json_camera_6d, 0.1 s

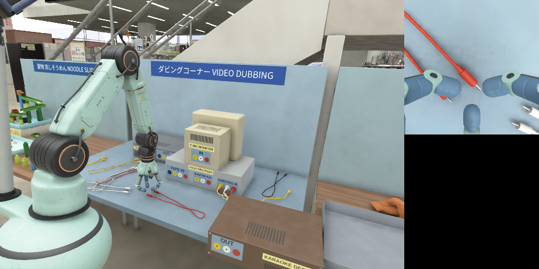R -252 259 1127, -4 96 29, -99 -8 13, 25, tips 0 -20 133, 18 10 133, -18 11 132. Base. Camera 622, 4 -96 -29
{"arm": {"position": [-0.252, 0.259, 1.127], "rotation": [-0.143, 0.281, -0.949, -0.989, -0.078, 0.126], "gripper": 0.025, "thumb": [0.000, -0.020, 0.133], "index": [0.018, 0.010, 0.133], "middle": [-0.018, 0.011, 0.132]}, "base": [0.000, 0.000, 0.000]}

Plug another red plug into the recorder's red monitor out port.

{"arm": {"position": [-0.249, 0.263, 1.129], "rotation": [-0.153, 0.280, -0.948, -0.987, -0.080, 0.136], "gripper": 0.026, "thumb": [0.000, -0.020, 0.133], "index": [0.018, 0.011, 0.132], "middle": [-0.018, 0.011, 0.133]}, "base": [0.000, 0.000, 0.000]}
